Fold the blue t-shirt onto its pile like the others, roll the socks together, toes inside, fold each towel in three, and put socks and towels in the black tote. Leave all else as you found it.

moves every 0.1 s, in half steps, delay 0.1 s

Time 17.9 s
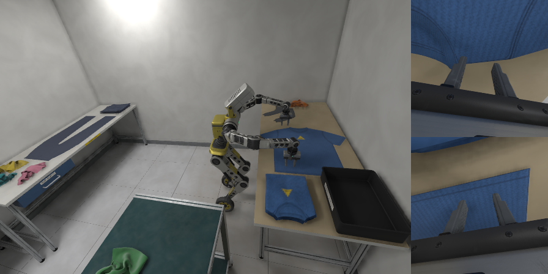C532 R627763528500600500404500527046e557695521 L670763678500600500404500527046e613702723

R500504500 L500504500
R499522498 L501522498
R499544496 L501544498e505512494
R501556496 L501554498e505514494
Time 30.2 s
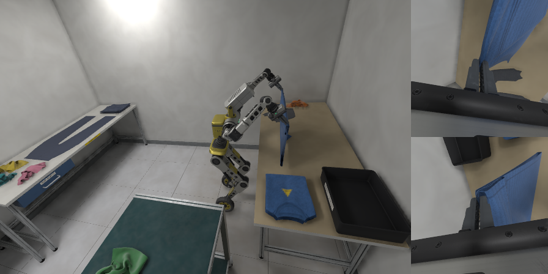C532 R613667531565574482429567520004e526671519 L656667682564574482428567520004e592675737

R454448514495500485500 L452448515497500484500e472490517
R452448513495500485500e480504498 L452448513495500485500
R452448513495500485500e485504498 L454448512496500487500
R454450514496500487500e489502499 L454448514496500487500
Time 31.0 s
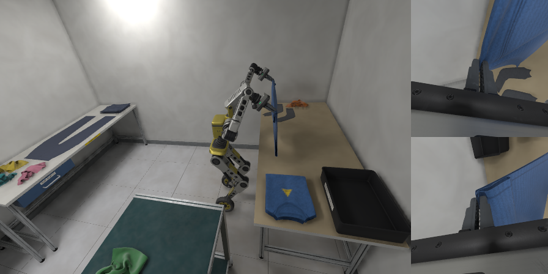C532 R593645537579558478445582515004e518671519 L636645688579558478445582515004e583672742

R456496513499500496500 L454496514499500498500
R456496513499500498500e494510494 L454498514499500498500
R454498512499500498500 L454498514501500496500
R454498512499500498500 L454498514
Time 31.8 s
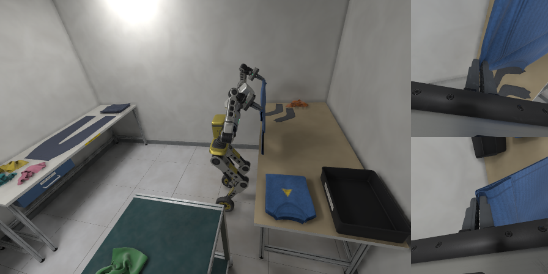C532 R573644542581554477448584514004e512674518 L616644693581554477448584515004e577673747

R473498506 L473498508499500498500
hold
hold
hold
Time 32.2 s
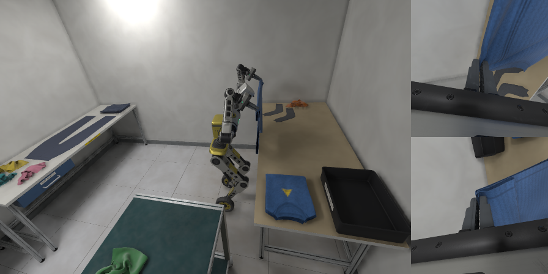C532 R568643543582553477449585514004e510674518 L611643695582553477449585514004e575674748

L500500500
hold
hold
hold
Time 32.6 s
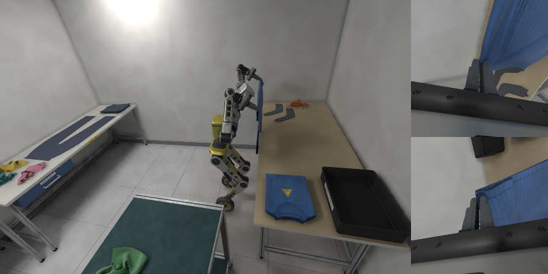C532 R568643543582553477449585514004e510674518 L611644695582553477449585514004e575674748

hold
hold
hold
hold
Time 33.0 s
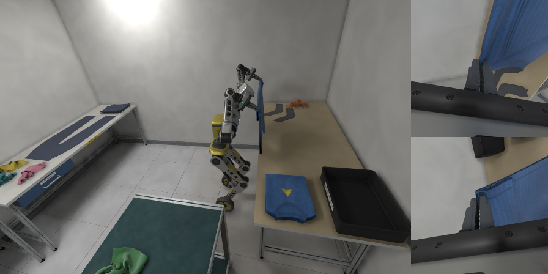C532 R568643543582553477449585514004e510674518 L611644695582553477449585515004e575674748

hold
hold
hold
hold
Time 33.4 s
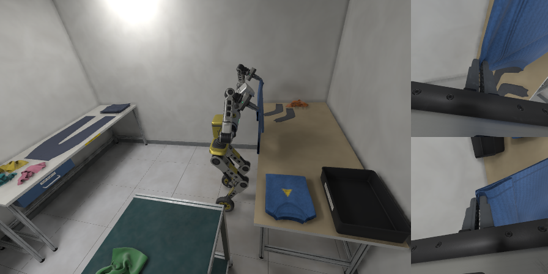C532 R568643543582553477449585514004e510674518 L611644695582553477449585515004e575674748

hold
hold
hold
hold
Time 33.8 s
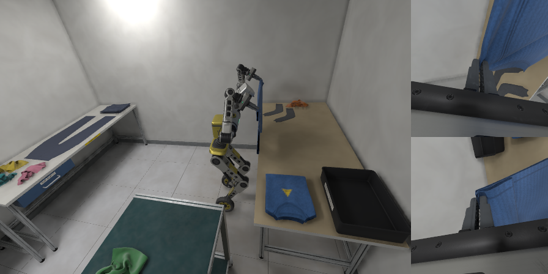C532 R568643543582553477449585514004e510674518 L611644695582553477449585515004e575674748

hold
hold
hold
hold
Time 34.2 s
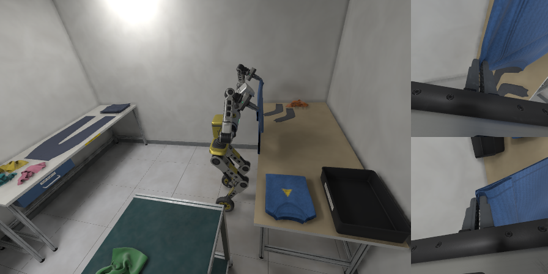C532 R568643543582553477449585514004e510674518 L611644695582553477449585515004e575674748

hold
hold
hold
hold
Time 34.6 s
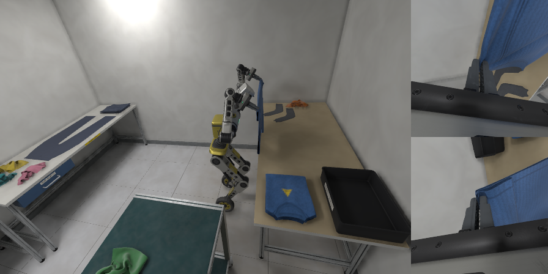C532 R568643543582553477449585514004e510674518 L611644695582553477449585515004e575674748

hold
hold
hold
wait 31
R502512499 L502512499
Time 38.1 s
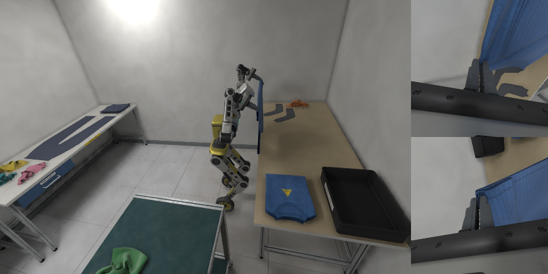C532 R568643543582553477449585514004e510674518 L611644695582553477449585515004e575674748

R504524499 L504524499e495516512
R506528498 L506528498e494518514
R508528498 L506528498
R515534495501500502500 L515534495501500504500
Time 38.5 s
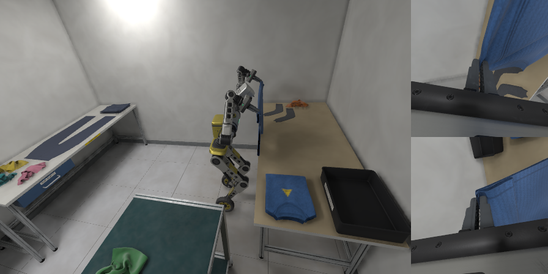C532 R569648543582553477449585514004e510677516 L612648694582553477449585514004e574676750

R527540492502500508500 L527538492502500508500
R533540490503500510500 L533540490503500510500
R533540490503500510500 L533540492503500510500
R531540491502500508500 L533540492502500508500
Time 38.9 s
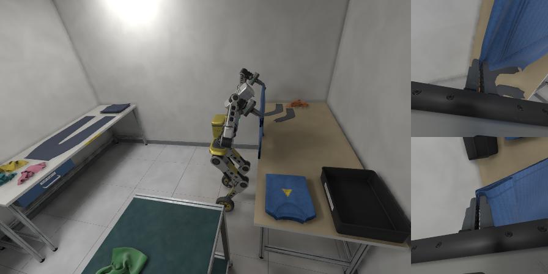C532 R575656542579558478444582515004e510681514 L618657693579558478445582516004e576680751

R533540490502500508500 L533540492502500508500
R536542489503500510500 L536542489503500510500
R540544488504500511500 L540544488504500511500
R544546487504500511500 L545546488504500511500
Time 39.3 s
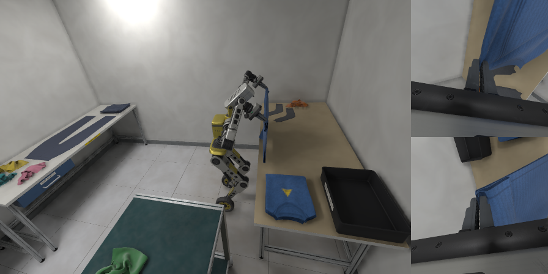C532 R583666540574564479439577517004e512684513 L625666690574563479439577517004e578683751

R544546487504500511500 L545546488504500511500
R544546487504500511500 L545546488504500511500
R544546487504500511500 L544546487504500511500
R542546487502500512500 L544546487504500511500e510500493
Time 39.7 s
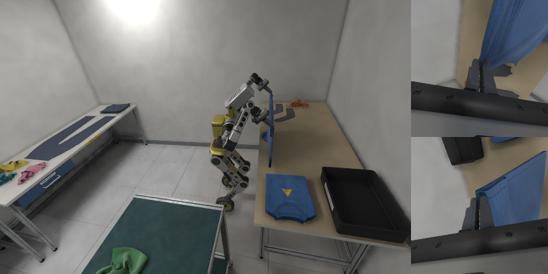C532 R592676537568571481432571519004e515686512 L635676688568570481432571519004e582685750

R542546487502500512500 L544544487504500511500
R543546489504500511500 L543544489504500511500
R544546487504500511500 L543546489504500511500
R544544487504500511500e520496502 L544546487504500511500
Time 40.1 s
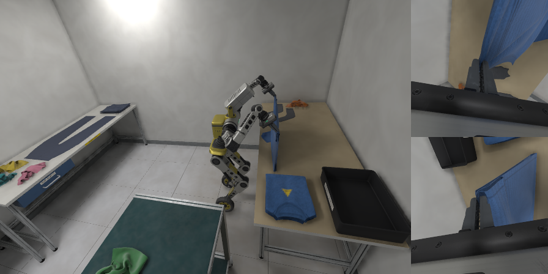C532 R602686534562577483426564521004e519687512 L644686685561577483426564521004e585685748

R542544487504500511500e520494502 L544546487504500511500
R542544487503500510500 L542546487503500510500
R542546487503500510500 L541546490503498510500
R542546487503502510500 L543544489503498510500
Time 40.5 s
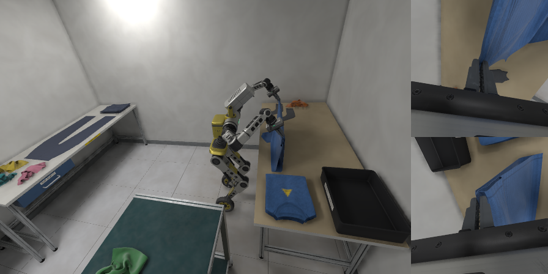C532 R611696531555582485421557522004e524686512 L654696682555582485421557523004e590685745

R540546488503502510500 L543544489503500510500
R541544490503500510500 L540544488503500510500
R540544488501500510500 L540544488503500510500
R542546487501500510500 L542546487503500510500
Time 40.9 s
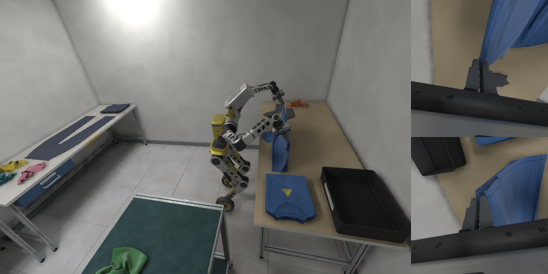C532 R620706529548586486417550524004e531687513 L663706680548587487417550523004e595686741

R542546487503500510500 L543546489503500510500
R542544487503500510500 L543544489503500510500
R540544488504500511500 L542544487503500510500
R542546487504500511500 L542546487503500510500
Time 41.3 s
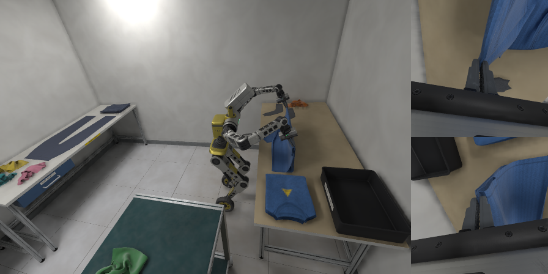C532 R629715526541590488413543524004e539688515 L672716677541590488413543524004e601687735

R538542488503500510500 L539542490503500510500e523500466
R523526493e522498510 L523524493502500506500
L508506498
hold
